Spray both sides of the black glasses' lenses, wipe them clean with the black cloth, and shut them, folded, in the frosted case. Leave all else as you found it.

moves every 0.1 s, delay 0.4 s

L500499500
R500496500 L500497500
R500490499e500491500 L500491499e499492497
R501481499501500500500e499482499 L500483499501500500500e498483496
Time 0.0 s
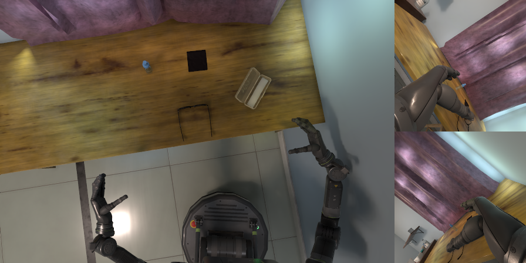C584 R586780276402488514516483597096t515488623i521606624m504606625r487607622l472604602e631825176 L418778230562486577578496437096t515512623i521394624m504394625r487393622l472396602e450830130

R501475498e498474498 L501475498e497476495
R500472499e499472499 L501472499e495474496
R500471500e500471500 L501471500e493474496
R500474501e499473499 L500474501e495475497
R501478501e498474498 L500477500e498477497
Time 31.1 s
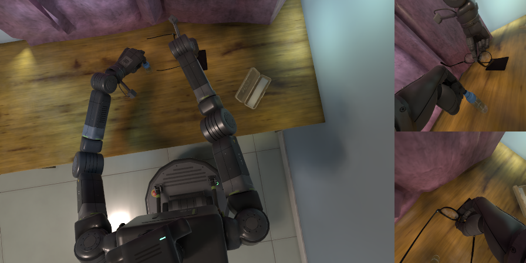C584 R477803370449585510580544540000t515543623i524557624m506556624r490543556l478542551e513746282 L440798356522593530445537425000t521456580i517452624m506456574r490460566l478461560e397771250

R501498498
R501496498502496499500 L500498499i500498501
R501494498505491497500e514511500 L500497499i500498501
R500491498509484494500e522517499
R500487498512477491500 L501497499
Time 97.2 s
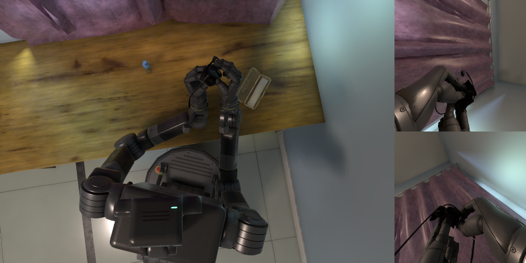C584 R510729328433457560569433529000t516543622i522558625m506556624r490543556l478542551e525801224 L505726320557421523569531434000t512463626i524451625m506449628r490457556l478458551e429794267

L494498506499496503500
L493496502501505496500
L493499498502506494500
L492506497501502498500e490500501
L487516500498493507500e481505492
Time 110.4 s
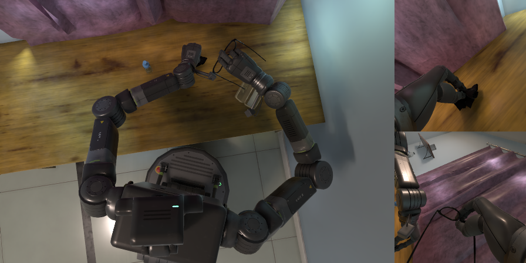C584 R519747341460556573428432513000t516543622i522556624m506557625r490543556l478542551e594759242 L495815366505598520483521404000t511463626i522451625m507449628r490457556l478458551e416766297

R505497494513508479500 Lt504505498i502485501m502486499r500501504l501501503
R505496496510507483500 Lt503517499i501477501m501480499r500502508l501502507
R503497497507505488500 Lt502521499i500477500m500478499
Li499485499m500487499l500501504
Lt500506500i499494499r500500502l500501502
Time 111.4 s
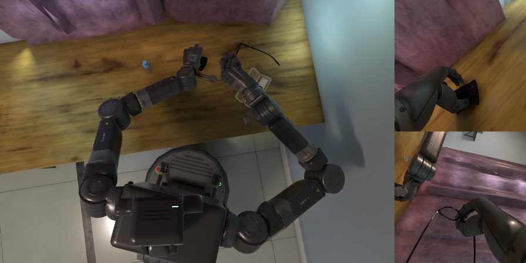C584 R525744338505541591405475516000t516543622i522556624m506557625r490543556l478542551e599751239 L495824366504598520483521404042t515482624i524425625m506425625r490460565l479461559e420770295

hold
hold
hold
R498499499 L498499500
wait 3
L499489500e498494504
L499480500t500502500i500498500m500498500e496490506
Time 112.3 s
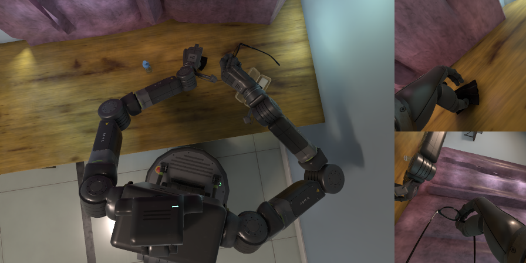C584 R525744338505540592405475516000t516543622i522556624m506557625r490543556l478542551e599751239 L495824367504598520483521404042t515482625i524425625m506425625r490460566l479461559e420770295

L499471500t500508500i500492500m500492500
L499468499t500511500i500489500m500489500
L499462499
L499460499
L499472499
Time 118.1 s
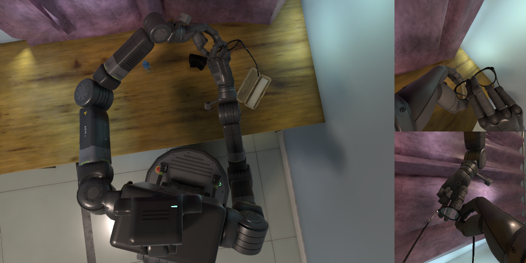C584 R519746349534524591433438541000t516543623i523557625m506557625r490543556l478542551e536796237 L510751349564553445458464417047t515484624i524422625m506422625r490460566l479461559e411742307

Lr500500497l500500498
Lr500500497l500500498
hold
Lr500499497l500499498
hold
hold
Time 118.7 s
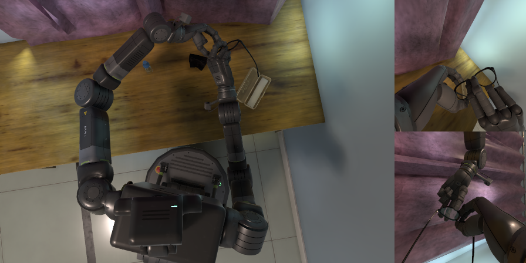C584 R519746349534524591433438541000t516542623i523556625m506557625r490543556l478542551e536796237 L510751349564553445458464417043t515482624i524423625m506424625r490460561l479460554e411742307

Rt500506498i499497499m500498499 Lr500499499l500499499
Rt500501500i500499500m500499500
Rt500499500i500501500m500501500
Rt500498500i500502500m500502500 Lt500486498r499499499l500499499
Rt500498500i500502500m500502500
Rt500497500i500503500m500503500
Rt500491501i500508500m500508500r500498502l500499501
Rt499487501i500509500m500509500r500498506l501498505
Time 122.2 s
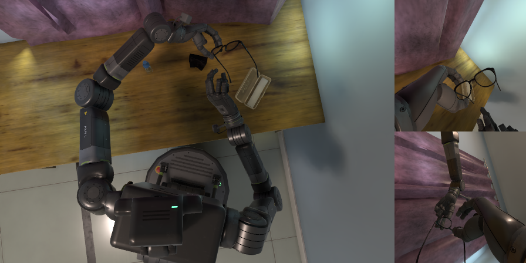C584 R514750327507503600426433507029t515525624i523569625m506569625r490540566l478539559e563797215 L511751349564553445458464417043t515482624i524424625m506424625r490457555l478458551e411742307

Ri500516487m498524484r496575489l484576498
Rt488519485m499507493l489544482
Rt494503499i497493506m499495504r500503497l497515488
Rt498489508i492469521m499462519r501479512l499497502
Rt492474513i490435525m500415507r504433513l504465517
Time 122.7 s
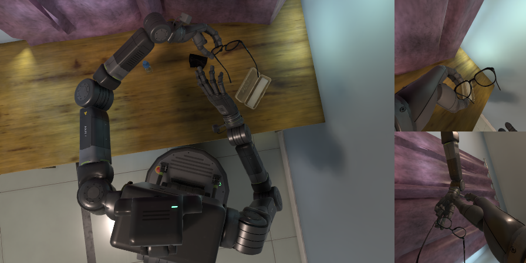C584 R514750327507503600426433507034t567592582i527636604m505647609r483626613l467594604e563797215 L511751349564553445458464417043t515482624i524424625m506424625r490457555l478458551e411742307

Rt481461509i494424514m502409470r506409479l513428503
Rt469455497i499441501m503440452r506430453l516428470
Rt474467493r503470456l508457457
Rt485481494i500493499r501495480l505489473
Rt494494498i500502501m500499494r500499493l503500490
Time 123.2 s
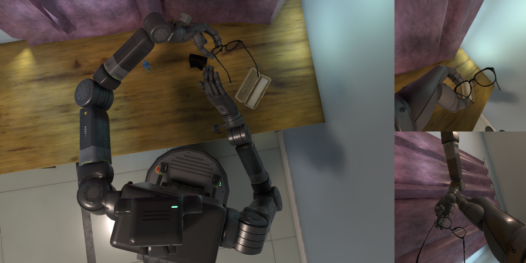C584 R514750327507503600426433507000t552585587i516592627m504582623r486590620l465598601e563797215 L511751349564553445458464417043t515482624i524424625m506424625r490457555l478458551e411742307

Rt498498499i500499500m500500495r500501495l501501496
R498504503t498499499i501497499m500500497
R495511509
R491522518501501501500
R488531525501502502500
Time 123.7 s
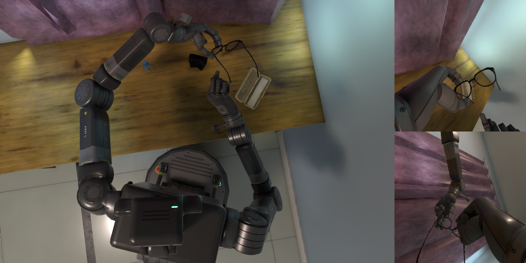C584 R514750327507503600427433507000t523546581i517551626m506544578r490539570l477538562e563797215 L511751349564553445458464417043t515482624i524424625m506424625r490457555l478458551e411742307

R490533527
R496528526
R505518522
R512509516
R516499507
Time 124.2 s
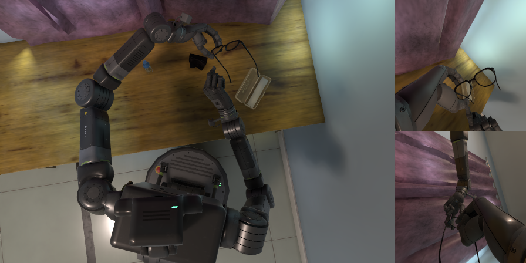C584 R511760335509502600428431508000t521545580i518548625m506544575r490540566l478539560e556799218 L511751349564553445458464417043t515482624i524424625m506424625r490457555l478458551e411742307

R516490499
R514484497 Lt500487498
R512481498
R509479502
R507480504
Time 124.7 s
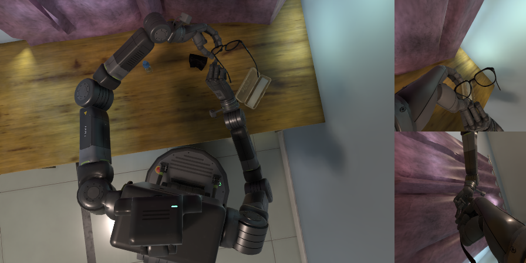C584 R514767344509502600428431508000t521545580i518548625m506544575r490540566l478539559e555798223 L511751349564553445458464417043t515482624i524424625m506424625r490457555l478458551e411742307

R503481506
R500484506
R498486506
R497489505
R498493503
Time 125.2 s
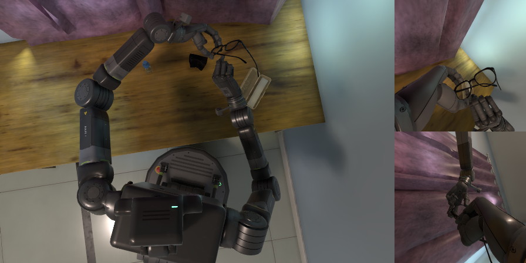C584 R519757345509502600428431508000t521545580i518548624m506544575r490540566l478539559e561795225 L511751349564553445458464417043t515482624i524424625m506424625r490457555l478458551e411742307

R499497500i500499500
R503501494i500499500
R505504487
R504501479i499501500
R501493474
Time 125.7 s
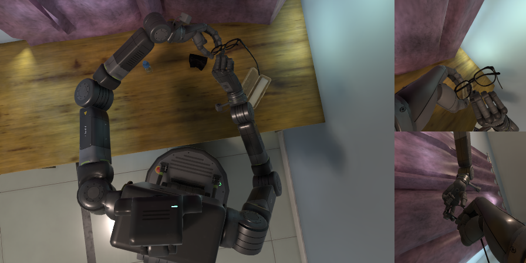C584 R519753347509502600428431508000t521545580i518547624m506544575r490540566l478539559e562793230 L510751349564553445459464416043t515482624i524424625m506424625r490457555l478458551e411742307

R509482478
R522472486
R534465494
R538464497
R535470501
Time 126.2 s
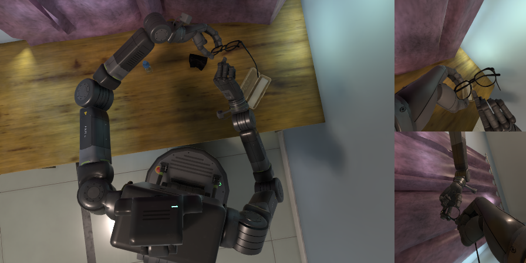C584 R520752339509502600428431508000t521544580i518546624m506544575r490540566l478539559e564794224 L511751349564553445458464417043t515482624i524424625m506424625r490457555l478458551e411742307

R530480506
R521494511
R512505513
R500513509
R491515503
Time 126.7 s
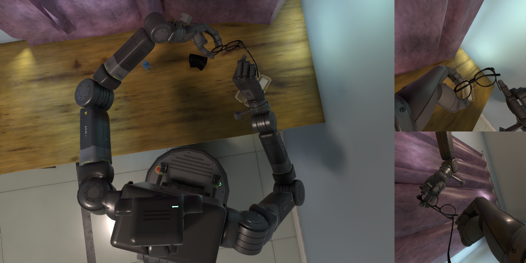C584 R536737338508502600428431508000t521544580i518546624m506544575r490540566l478539559e580785224 L511751349564553445458464417043t515482624i524424625m506424625r490457555l478458551e411742307

R484514499
R482512500
R481508503
R480506506
R482502508
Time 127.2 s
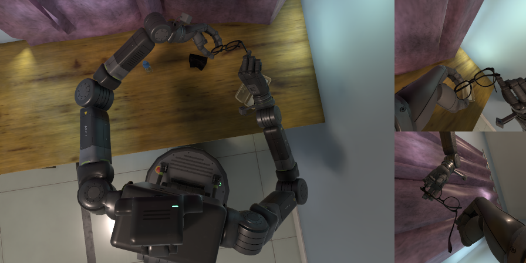C584 R539741342509502600428431508000t521544580i518546624m506544575r490540566l478539559e582783225 L511751349564553445458464417043t515482624i524424625m506424625r490457555l478458551e411742307

R485499507
R489497506
R492497504
R497499501
R500501497
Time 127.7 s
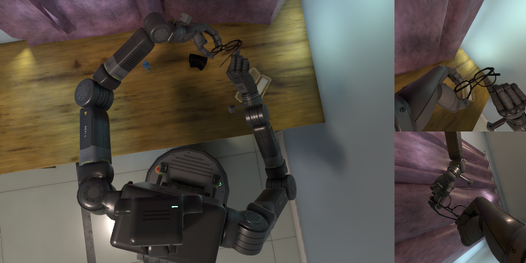C584 R530745345509502600428431508000t521544580i518546624m506544575r490540566l478539559e574788228 L511751349564553445458464417043t515482624i524424625m506424625r490457555l478458551e411742307

R502502489
R502502481
R499499472
R494497467
R494496474
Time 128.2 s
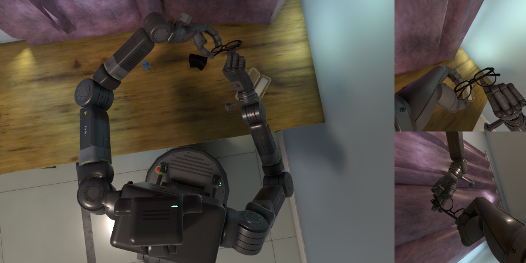C584 R527745346509502600428431508000t521544580i518546624m506544575r490540566l478539559e571788231 L511751349564553445458464417043t515482624i524424625m506424625r490457555l478458551e411742307

hold
hold
hold
R499499499
R499499497
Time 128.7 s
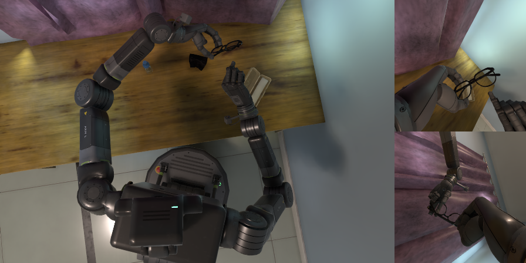C584 R526745334509502600428431508000t521544580i518546624m506544575r490540566l478539559e572791221 L511751349564553445458464417043t515482624i524424625m506424625r490457555l478458551e411742307

R498499490
R497499483
R497499485
hold
hold
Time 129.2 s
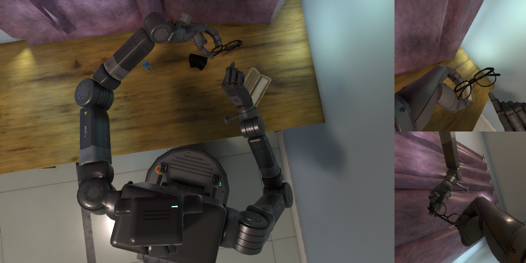C584 R526745333509502600428431508000t521544580i518546624m506544575r490540566l478539559e572791220 L511751349564553445458464417043t515482624i524424625m506424625r490457555l478458551e411742307

hold
hold
hold
R499499498
hold
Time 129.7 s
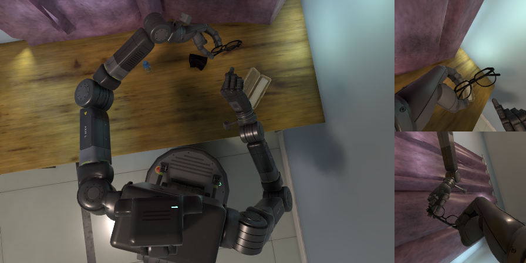C584 R525745329509502600428431508000t521544580i518546624m506544575r490540566l478539559e571792217 L511751349564553445458464417043t515482624i524424625m506424625r490457555l478458551e411742307

R499499499
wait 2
R499499499 B501498497
B505493486
B510485470
B514476454
R506501500500500501500 B518470443
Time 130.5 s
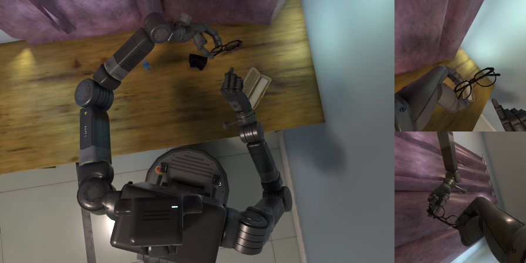C584 R525745329509502600428431508000t521544580i518546624m506544575r490540566l478539559e571792217 L511751349564553445458464417043t515482624i524424625m506424625r490457555l478458551e411742307

B520466435
B521465433
B520465433
B518469441
B515474451
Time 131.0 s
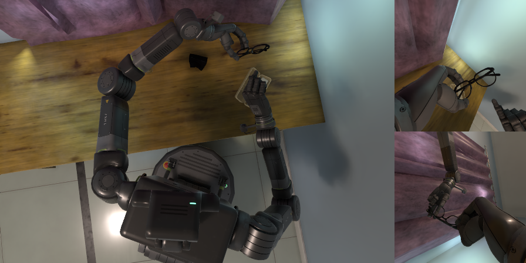C584 R550745325522502598430431517000t521544580i518546624m506544575r490540566l478539559e582793207 L539751347557553437448464423043t515482624i524424625m506424625r490457555l478458551e435742318

B511482464
B506490480
hold
hold
hold
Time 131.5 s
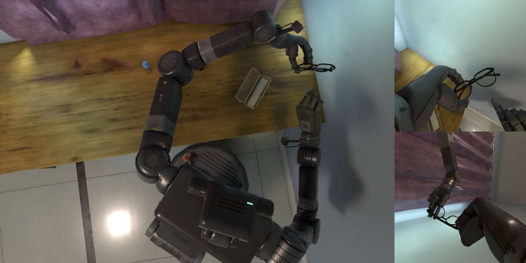C584 R596745309543502590436431533000t521544580i518546624m506544575r490540566l478539559e598793188 L589751333540554426432464437043t515482624i524424625m506424625r490457555l478458551e480742329

hold
hold
hold
hold
hold
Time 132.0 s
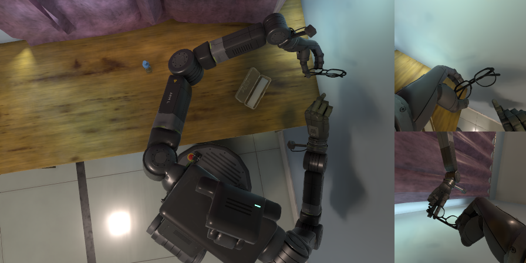C584 R600745306546502589436431535000t521544580i518546624m506544575r490540566l478539559e599793185 L595751331538553424429464439043t515482624i524424625m506424625r490457555l478458551e487742330

hold
hold
hold
R502501496497501505500 L497505500504504498500
R504503492493503511500 L493512501508509496500
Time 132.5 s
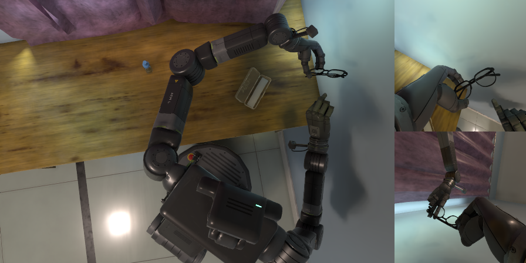C584 R601745306547502588437431535000t521544580i518546624m506544575r490540566l478539559e600793185 L596751330538553424429464439043t515482624i524424625m506424625r490457555l478458551e487742330

R507506486488505519500 L486522503514516494500
R510510482483506526500 L482529504519523492500
R513512479480507530500 L479535504523526490500
R514512479480507531500 L479536504524527489500
R515513479479508531500 L478537504524528489500
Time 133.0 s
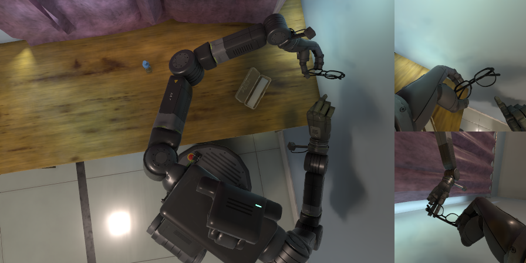C584 R602746305548509587442428539000t521544580i518546624m506544575r490540566l478539559e599793184 L594754331535556425425468441043t515482624i524424625m506424625r490457555l478458551e487743330

R516513479479508531500 L478537504524528489500
R516514480479508531500 L478537503524528490500
R515513481480507530500 L478537503524527490500
R512511484484506524500 L477537503524528489500
R509507488488504516500 L477538502523527489500e487511497
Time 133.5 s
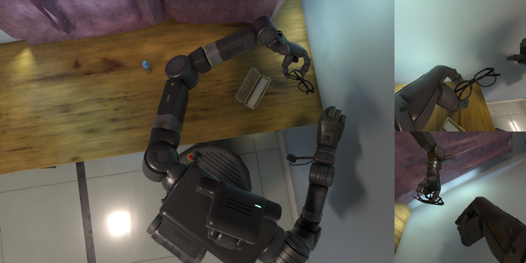C584 R608754295540557572485427567000t521544580i518546624m506544575r490540566l478539559e598794185 L584771334516578439404499473043t515482624i524424625m506424625r490457555l478458551e483751328

R504503494493502508500 L478537502522525490500e487511496
R501500497 L481537502519522492500e490511495
L487536501513515494500
L492534501507509497500
L497526500
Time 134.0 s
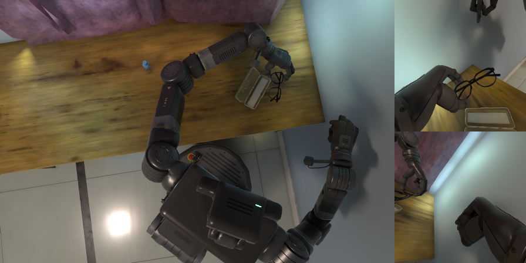C584 R614762286514587547521451585000t521544580i518546624m506544575r490540566l478539559e604789191 L573791337510594469404518523043t515482624i524424625m506424625r490457555l478458551e477758326

R500499500 L499516499501501500500
L500508499
hold
hold
hold
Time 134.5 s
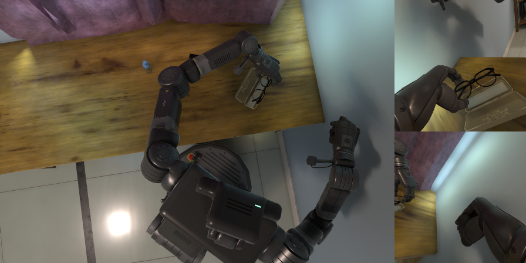C584 R614762285512589545522454586000t521544580i518546624m506544575r490540566l478539559e605789192 L567807338513598485414519548043t515482624i524424625m506424625r490457555l478458551e475764323

hold
Lt502487498i500506500
hold
L499498500
Lm499506499
Lt501488498i499506499m499505499
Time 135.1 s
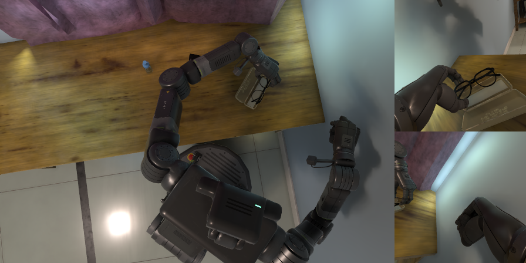C584 R614762286512589545522454586000t521544580i518546624m506544575r490540566l478539559e605789192 L567811338513598485414518548043t515482624i524424625m506424625r490457555l478458551e475765322

L499498499t501489498
hold
L499499499t500489498
L499502499499501500500t500488498
L499505500498502501500
L498508500497502502500
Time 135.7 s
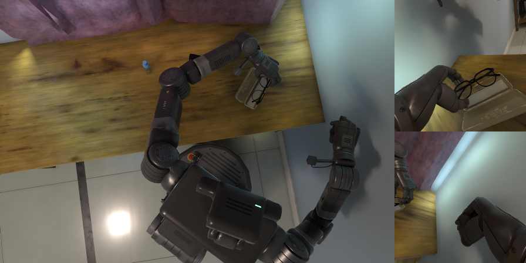C584 R614762286512589545522454586000t521544580i518546624m506544575r490540566l478539559e605789192 L567811338513598485414519548043t516482624i524423626m505424625r490457555l478458551e475765322

L498510500497502502500
L498512499497502501500
L498512499498502501500
L499511500
L500509499
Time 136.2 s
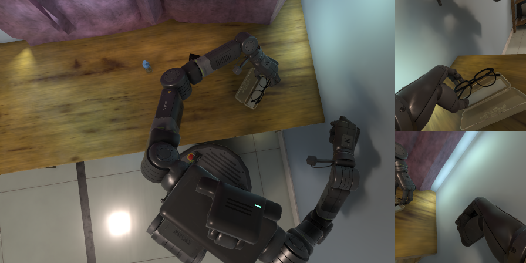C584 R614762286512589545522454586000t521544580i518546624m506544575r490540566l478539559e605789192 L567812338512598483415519549043t515482624i524424626m505424625r490457555l478458551e477765322

L499506499
L499503499
hold
L500499500
hold
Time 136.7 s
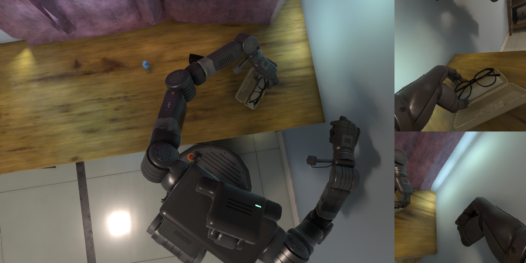C584 R614762286512589545522454586000t521544580i518546624m506544575r490540566l478539559e605789192 L566818338509597479416519551043t515482624i524424626m505424625r490457555l478458551e481766321

hold
L499499499
L499501499
L499503499
L500503499
L500503500
L500503500
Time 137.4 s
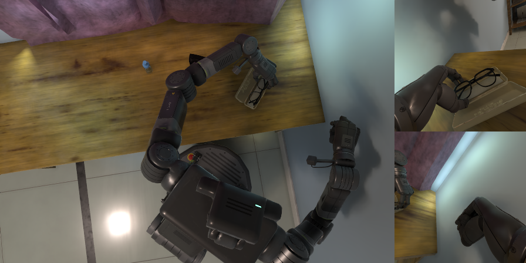C584 R614762286512589545522454586000t521544580i518546624m506544575r490540566l478539559e605789192 L566820338509597480416519551043t515482624i524424626m505424625r490457555l478458551e481767320

L499499499
hold
hold
hold
hold
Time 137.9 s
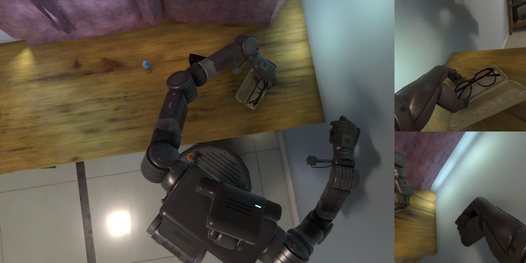C584 R614762286512589545522454586000t521544580i518546624m506544575r490540566l478539559e605789192 L566821339509597480416519551043t515482624i524423626m505424625r490457555l478458551e482767320

Lt499488498i500507499m501506499
Lt499489498i500506499m501505499
Lt500495500i500503500m500502500
Lt501500500i499500500m499500500
Lt501501500i499498500m499499500
Lt501501500i500498500m500498500
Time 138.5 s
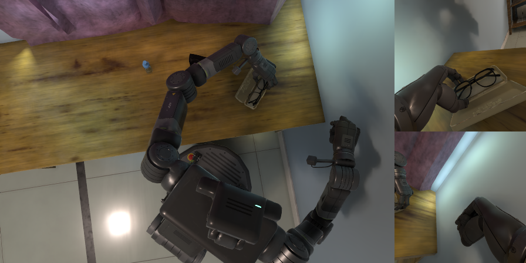C584 R614762286512589545522454586000t521544580i518546624m506544575r490540566l478539559e605789192 L566821338509597480416519551043t515482624i524424626m506424625r490457555l478458551e481767320

Lt500502500i500497500m500497500
Lt500504500i500496500m500496500
Lt500506500i500496500r500502504l500502503
Lt500504500r500501503l501503505
Lm501499500r500502507l501502506
